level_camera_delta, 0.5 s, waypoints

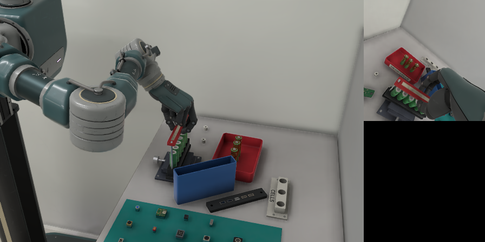R -6 627 958, 2 100 0, 97 -2 -26, 16, tips 15 30 124, 24 61 125, 6 62 125, -10 43 56, -22 42 51. Base. Camera 1568, 0 54 84, 100 0 0

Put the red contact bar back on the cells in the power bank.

R500524500500500500485t501516495i499492497m500493497r500499500l500500500 B500500500
